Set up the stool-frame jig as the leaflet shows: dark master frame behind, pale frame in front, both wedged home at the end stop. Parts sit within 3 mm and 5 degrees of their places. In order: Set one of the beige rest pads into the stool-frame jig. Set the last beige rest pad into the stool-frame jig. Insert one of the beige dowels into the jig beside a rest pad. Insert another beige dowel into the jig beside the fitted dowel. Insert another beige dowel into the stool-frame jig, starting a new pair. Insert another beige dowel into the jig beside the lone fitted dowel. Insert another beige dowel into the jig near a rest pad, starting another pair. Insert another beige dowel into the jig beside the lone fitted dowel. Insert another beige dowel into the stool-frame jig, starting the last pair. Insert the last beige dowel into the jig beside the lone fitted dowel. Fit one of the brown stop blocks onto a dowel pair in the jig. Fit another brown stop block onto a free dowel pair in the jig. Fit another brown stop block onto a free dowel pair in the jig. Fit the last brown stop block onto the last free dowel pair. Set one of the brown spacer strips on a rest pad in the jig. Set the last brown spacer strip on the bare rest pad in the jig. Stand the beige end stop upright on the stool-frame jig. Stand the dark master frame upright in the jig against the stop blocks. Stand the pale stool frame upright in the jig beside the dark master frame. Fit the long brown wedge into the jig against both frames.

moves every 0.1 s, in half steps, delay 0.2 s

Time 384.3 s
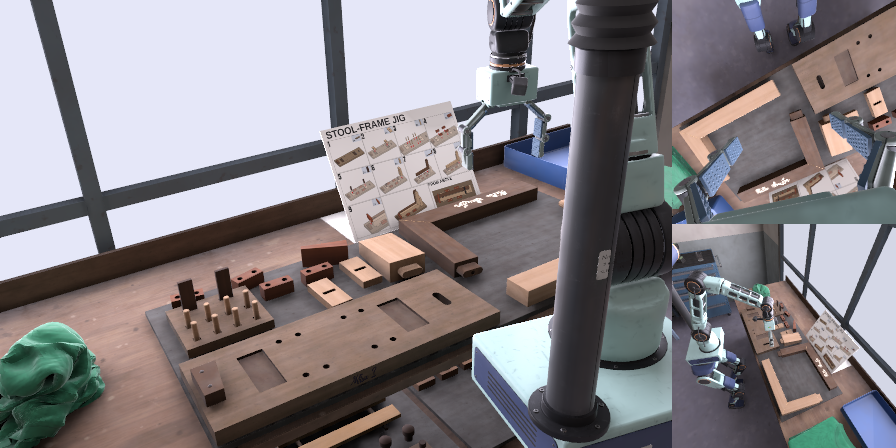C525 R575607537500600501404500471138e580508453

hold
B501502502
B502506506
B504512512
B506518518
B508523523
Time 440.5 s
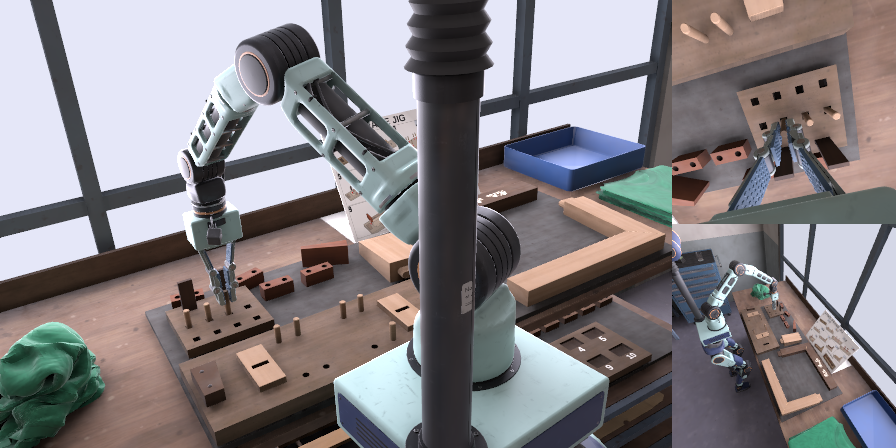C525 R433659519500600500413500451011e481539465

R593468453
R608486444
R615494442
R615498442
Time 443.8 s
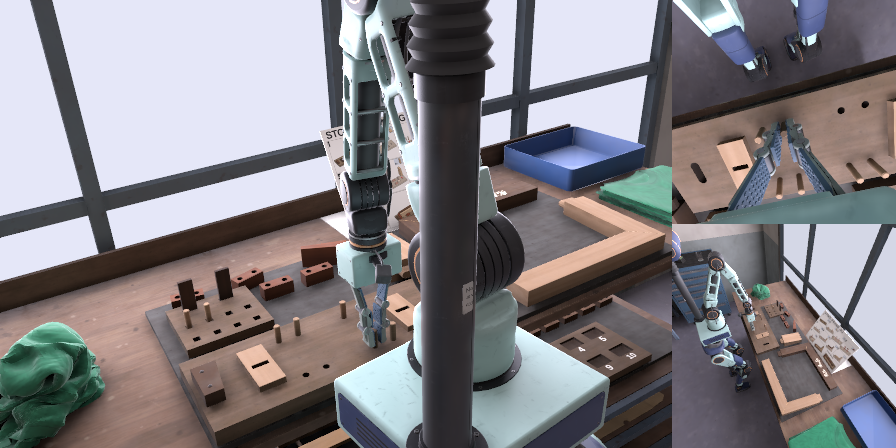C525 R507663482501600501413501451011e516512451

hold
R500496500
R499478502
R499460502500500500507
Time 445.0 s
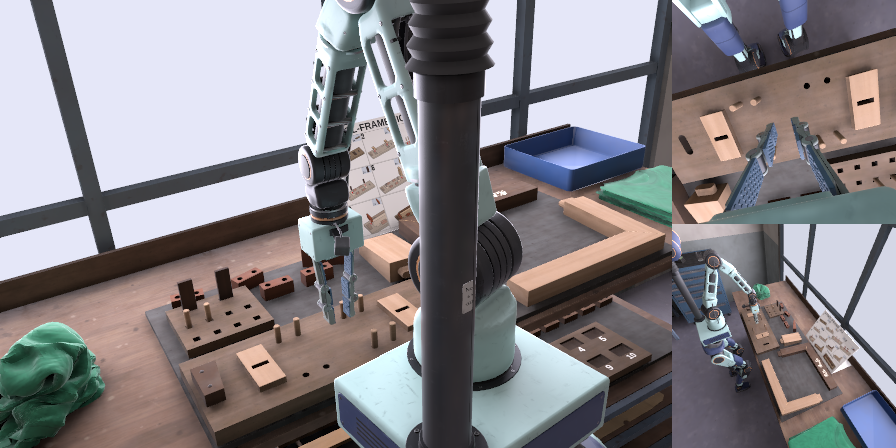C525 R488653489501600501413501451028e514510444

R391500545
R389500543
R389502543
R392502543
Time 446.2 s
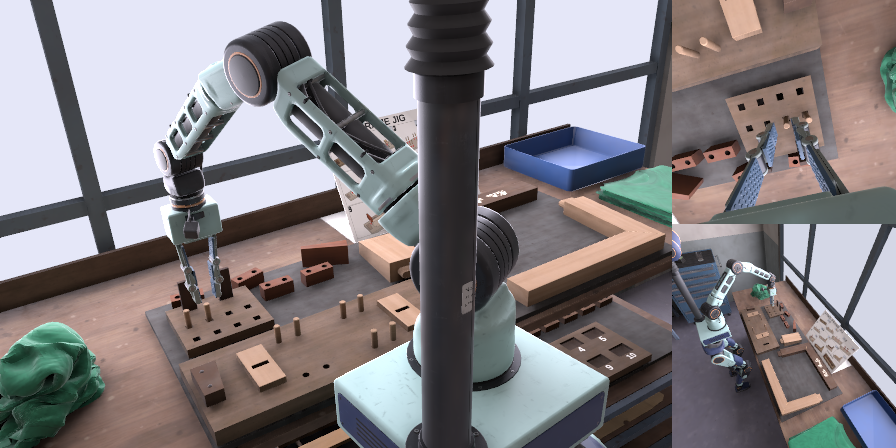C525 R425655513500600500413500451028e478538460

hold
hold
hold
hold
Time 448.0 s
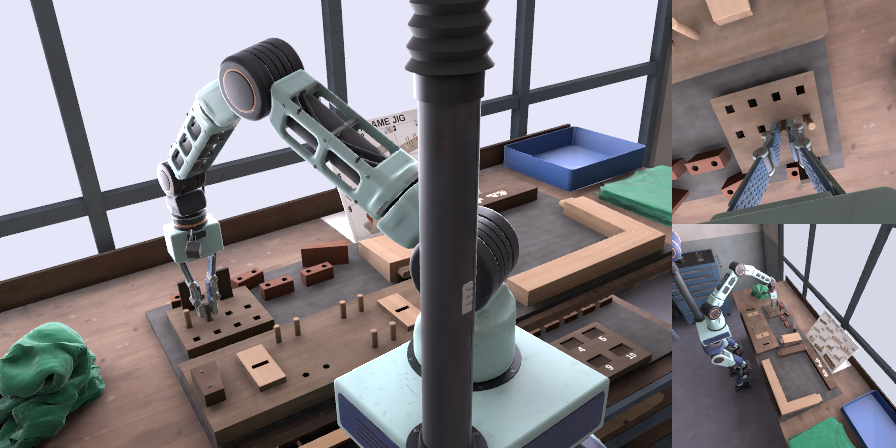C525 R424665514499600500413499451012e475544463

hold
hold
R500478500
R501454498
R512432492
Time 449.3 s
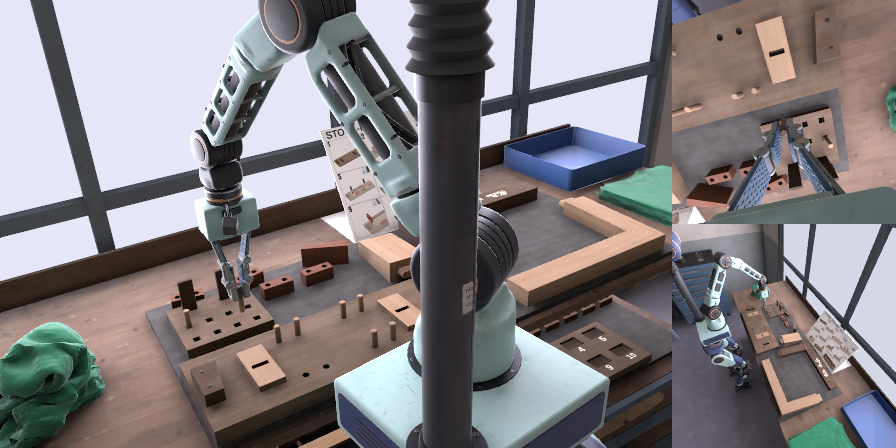C525 R448647497498600501413499451011e493521449

R599498426
R597498430
R593500431
R573514446
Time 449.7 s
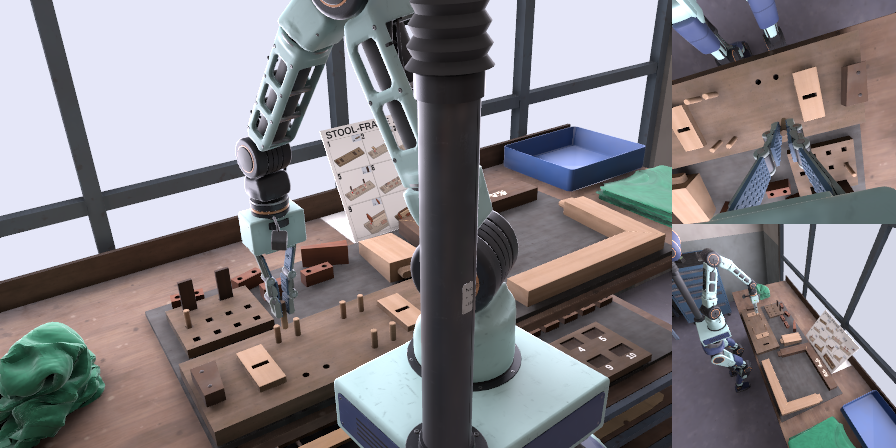C525 R470646481499600502413500451011e508511439

R548528464
R529538480
R516536490
R507528495
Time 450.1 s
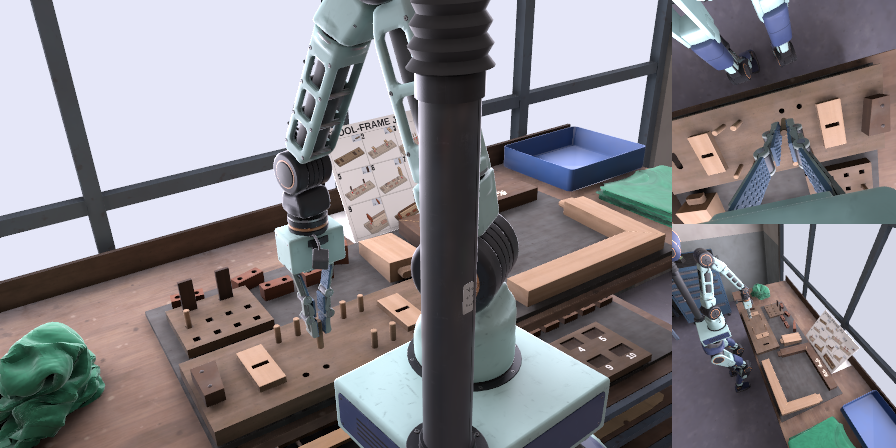C525 R483649471499600501413500451011e518507434

R503518497
hold
R500502500
hold
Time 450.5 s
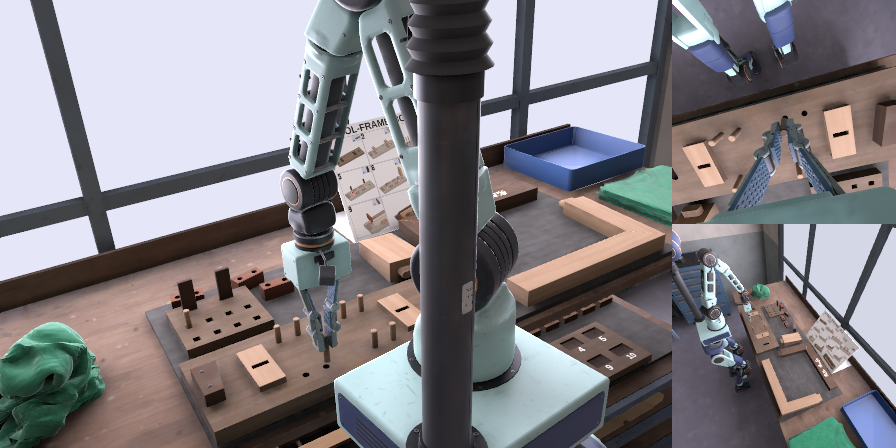C525 R486655469500600501413500451011e513508437

hold
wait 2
R497502500
R496506499497498500500
R496512499
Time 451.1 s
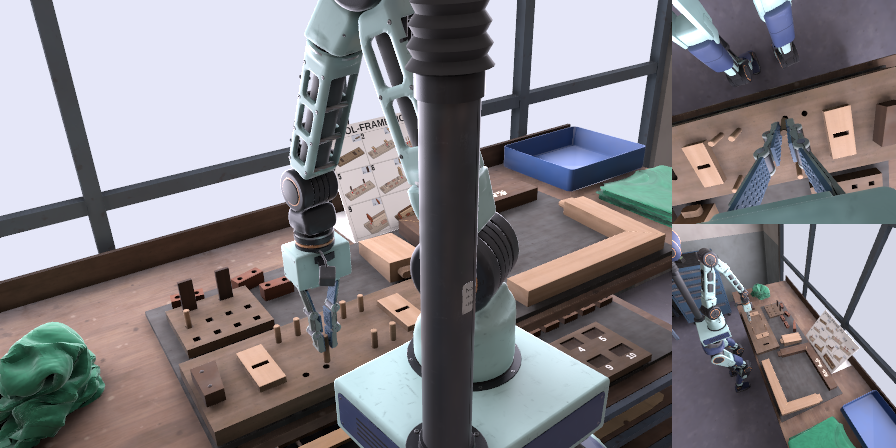C525 R486656469500600501413500451011e513509437

R500516500
R500518500
R501522498
R500526500
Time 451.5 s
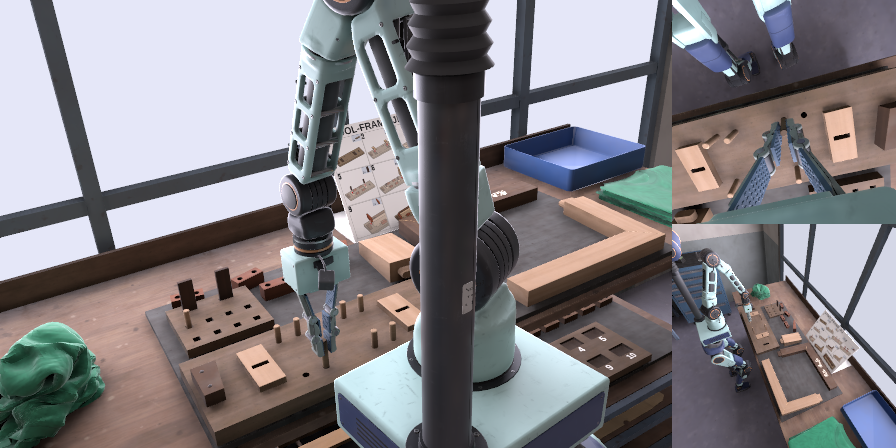C525 R485658469500600500414500450011e511510439

R500524500
R500514500
hold
hold
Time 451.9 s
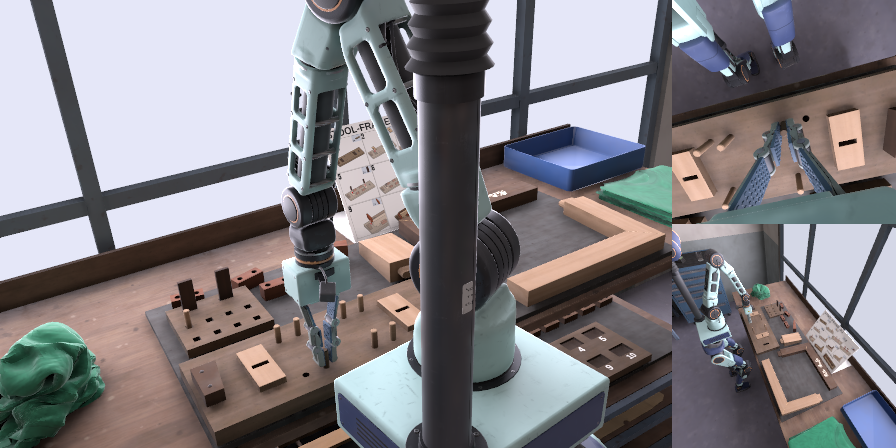C525 R485663469500600500413500450011e506512443

R500504500500502500510
hold
R500502500500500500500
hold
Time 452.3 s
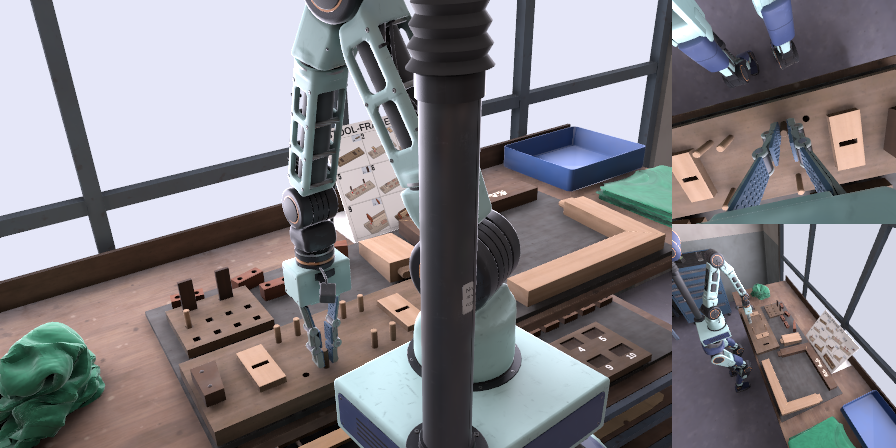C525 R485664469499600500413499451019e506512443

R500488500
R500466500
R495452503500500500507
R485452509
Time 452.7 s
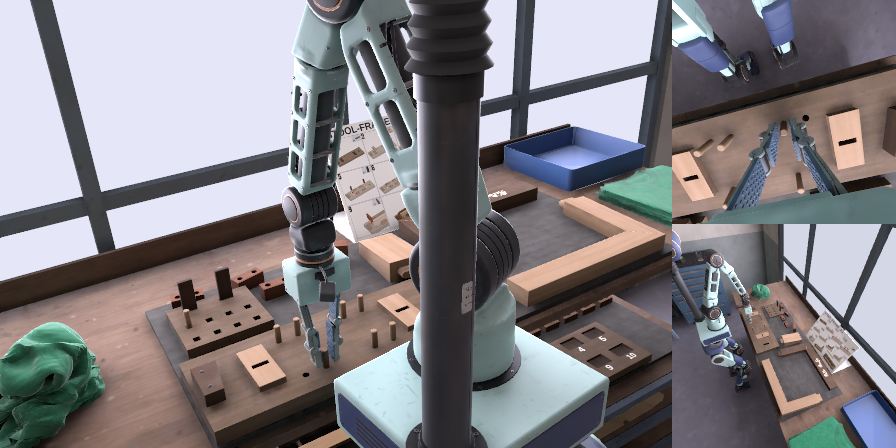C525 R485663469499600500413499450021e507512443

R462466521
R435484537e465512505
R412498550
R399502557
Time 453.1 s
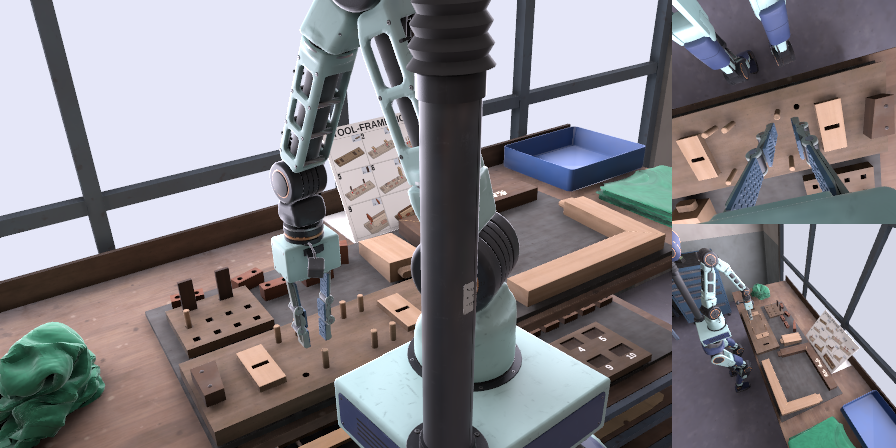C525 R481653471499600500413499450028e512509437

R394502560
R392502562
R392502562
R392502562
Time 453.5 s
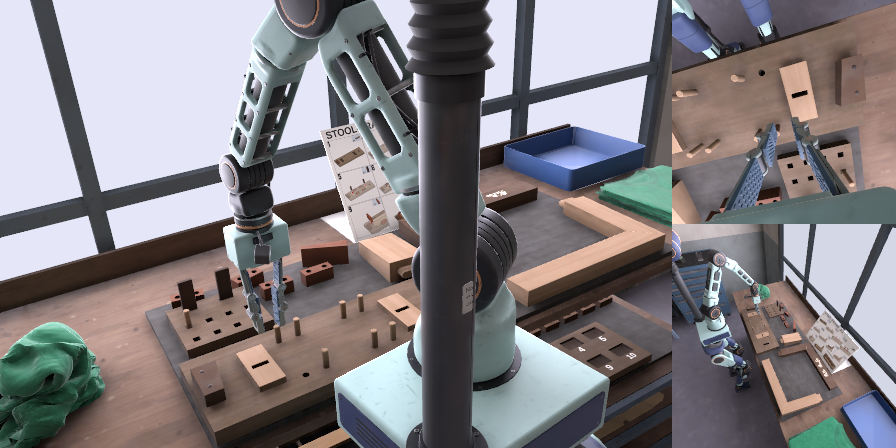C525 R457653485500600499413500450028e498515443

R392502562503500503500
R392500562
R399500557
R410502550
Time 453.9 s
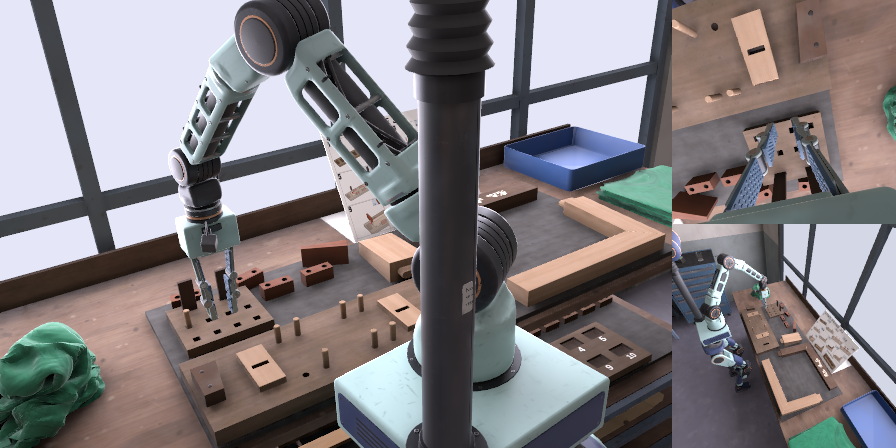C525 R434653498500600500413500450028e484527450

R431508539
R457518524
R480518512
R493508505
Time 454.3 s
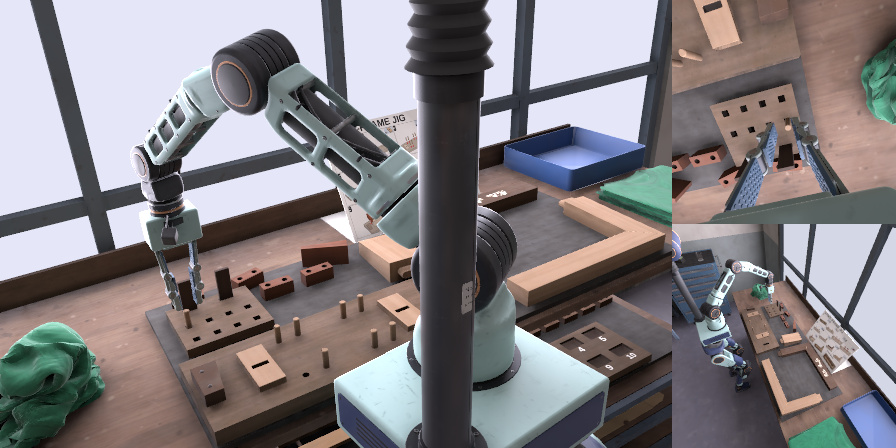C525 R416655508500600500413500450028e474540457

R499502502
hold
hold
hold
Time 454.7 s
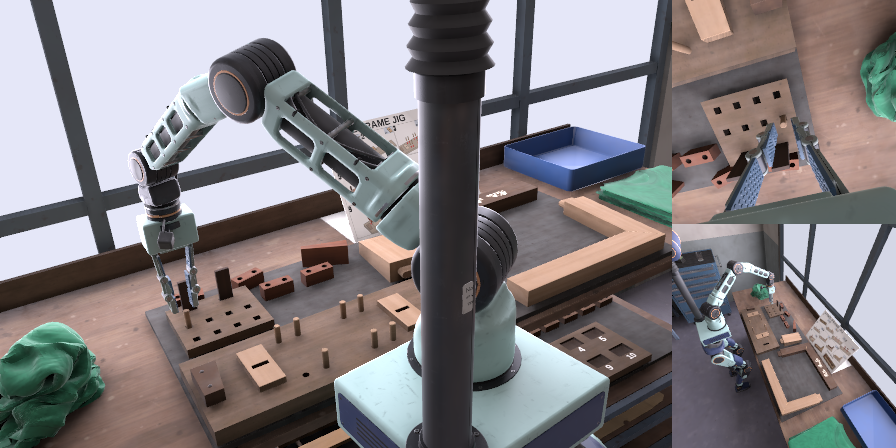C525 R415657508499600500413500450028e472543458

R502516501
R502532501500502500500
R502540501
R500534500
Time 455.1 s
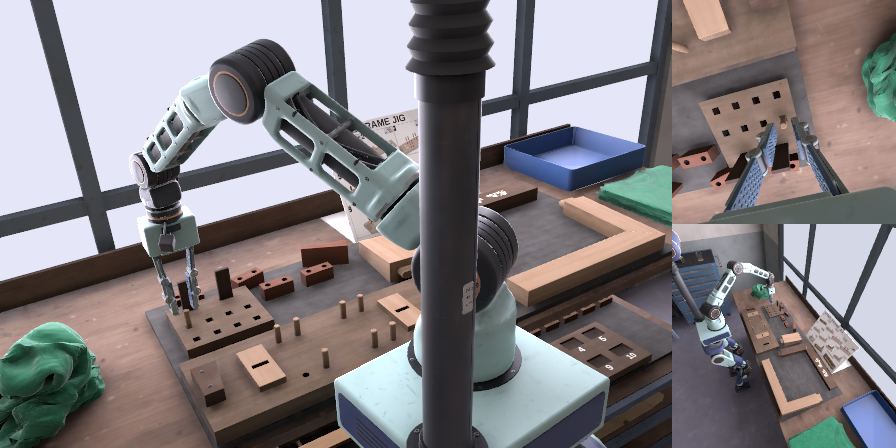C525 R415658508499600500413499450028e472543458

R500520500
hold
hold
R500500500500500500472
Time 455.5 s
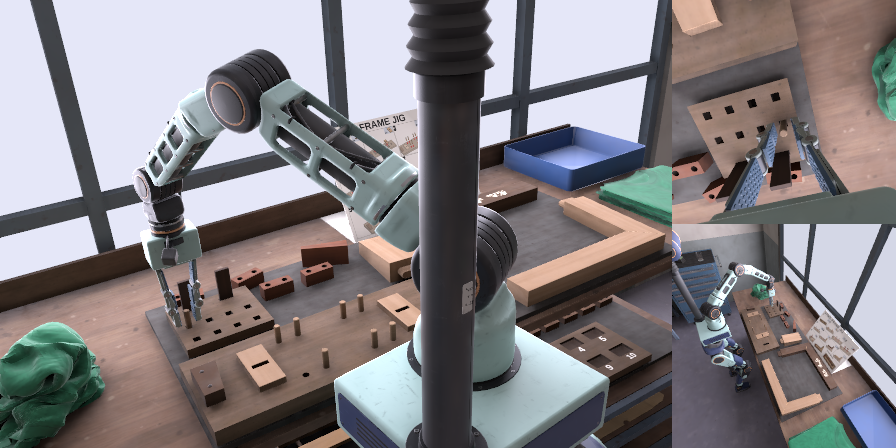C525 R415665509499600500413499451028e470547459

R500500500
hold
hold
hold
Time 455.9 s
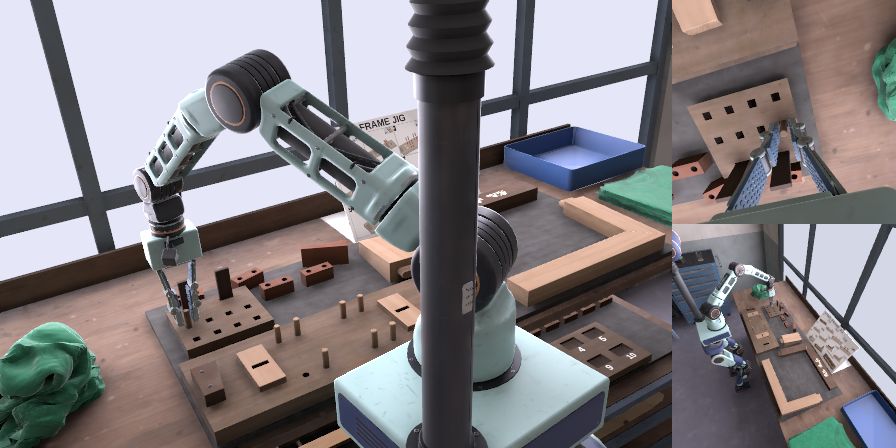C525 R415665509499600500413499451019e470547459

hold
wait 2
R500478500
R503458500
R515448491
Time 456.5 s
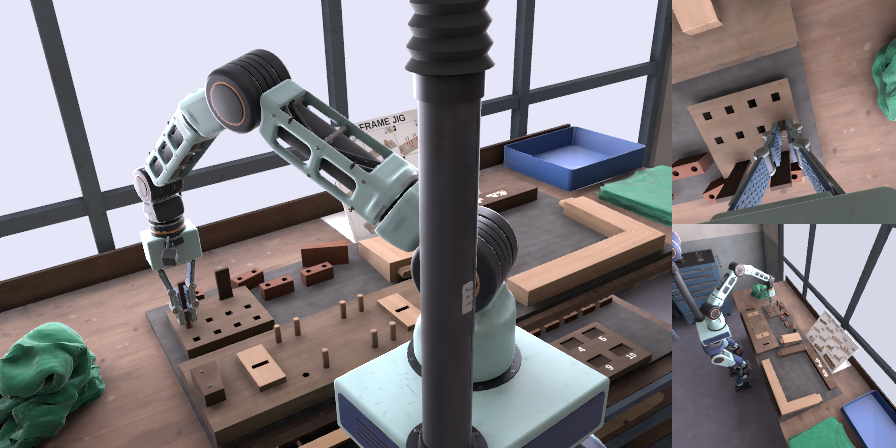C525 R415665509499600500413499451011e470547459

R531450479
R554466459
R575484443
R587494435
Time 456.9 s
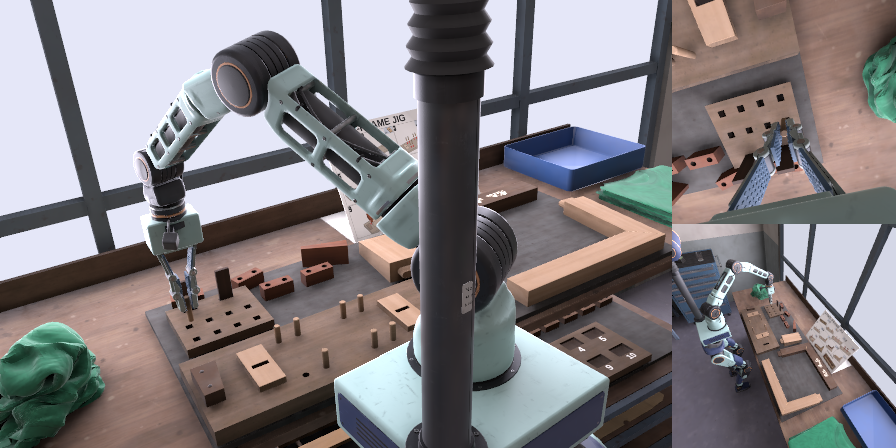C525 R418655507499600501413499451011e475539456

R596496431
R598496431
R597496430
R596496431497498497500
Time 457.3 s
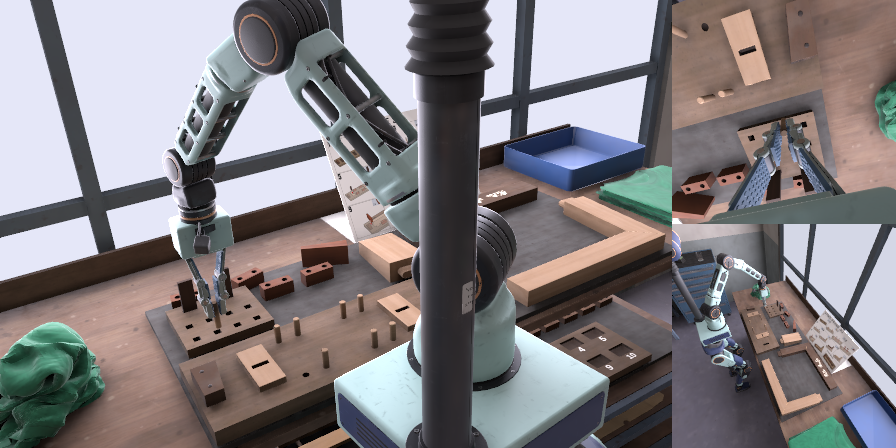C525 R433653495498600501413499451011e486525448

R596496431
R597496430
R589496433
R572500448
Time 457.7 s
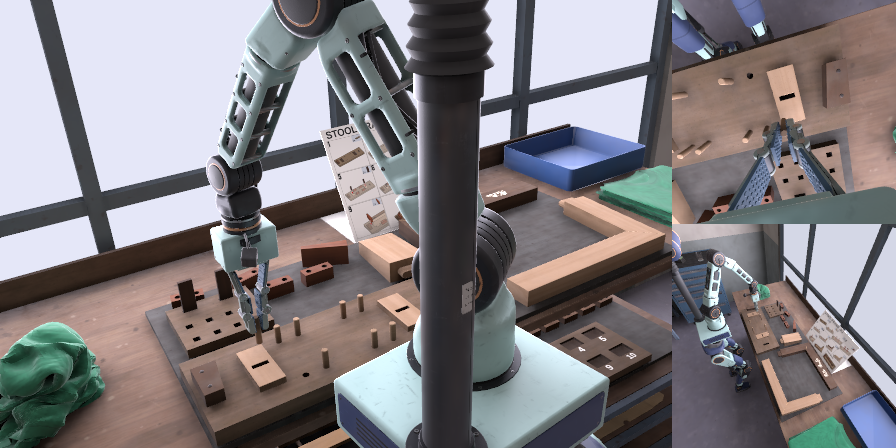C525 R458652478498600500413499450011e500514440

R551504464
R532512477
R520520485
R511518493
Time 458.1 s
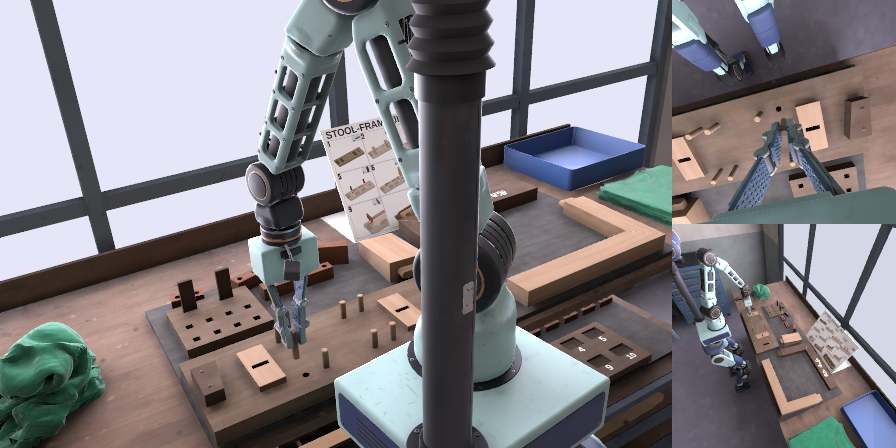C525 R474652467499600500413499450011e511509434

R504512498
R500506500
hold
R500500500
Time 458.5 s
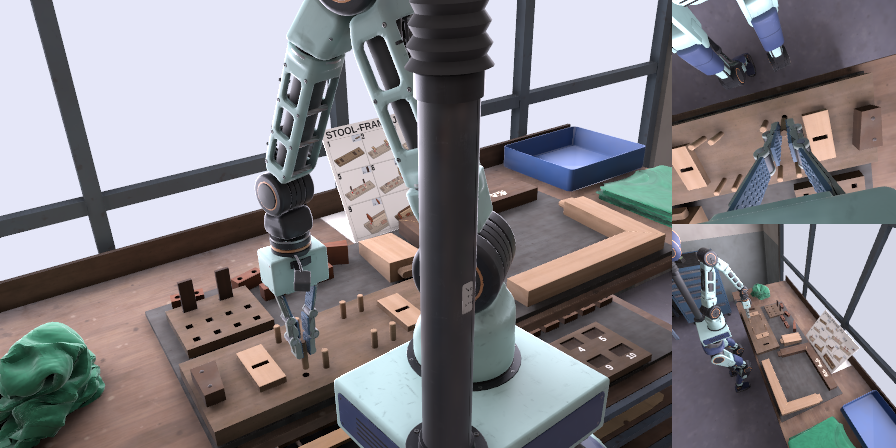C525 R477655465499600500413499450011e510509435

hold
hold
R498504499
R498506496502500501500
R500512497
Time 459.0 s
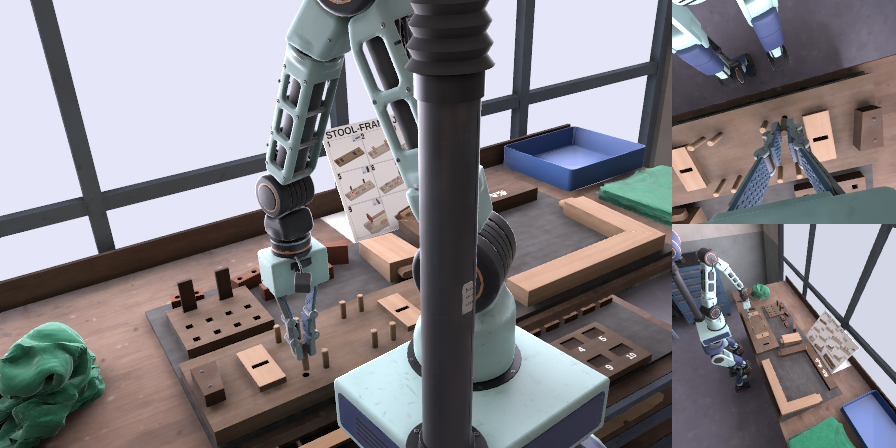C525 R477656465499600500413499450011e509509435

R501516498
R500520500
R500522500
R500526500
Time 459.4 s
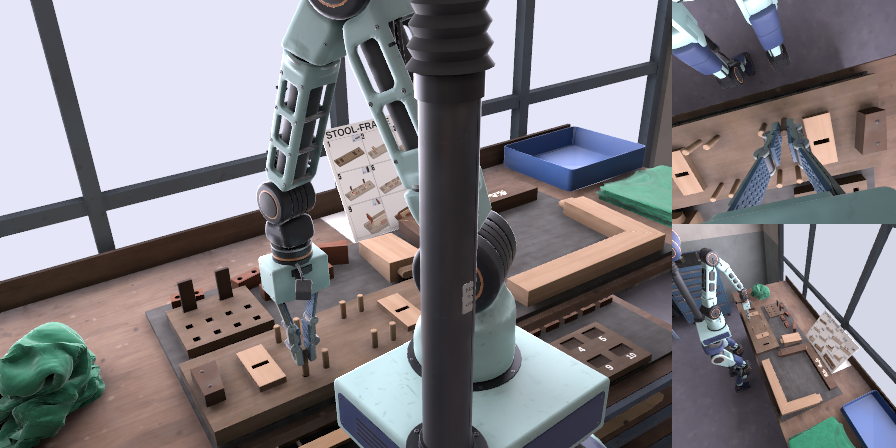C525 R476658464499600500413499450011e507510436

R500524500
R500516500
hold
hold
